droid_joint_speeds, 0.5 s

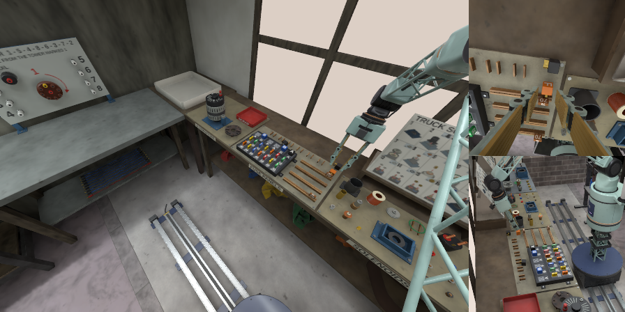R joints -17 53 81 6 66 14, 791 267 62, -34 0 -94, 0 -100 0, 42. Torso joints 155. Base. Camera 35 266 711, 47 48 -74, 71 -70 0

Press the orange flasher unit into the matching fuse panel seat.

[0.01, 0.07, -0.10, 0.02, 0.13, -0.01, 0.76, 0.000, 0.000, 0.000, 0.000]
